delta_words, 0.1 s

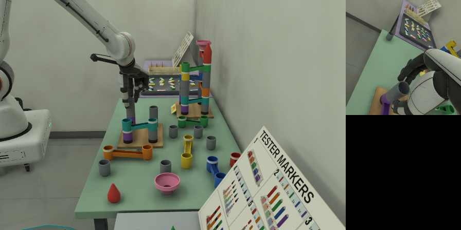R -182 418 1167, -3 100 2, 22 -1 98, 49, tips 21 31 177, 34 102 179, 9 102 178, -14 57 91, -30 56 82. Base. Camera 556, 0 38 92, 100 0 0

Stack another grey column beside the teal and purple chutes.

R up 4 open 3t500497500i500503500m500503500r500500502l500500502 B500500500
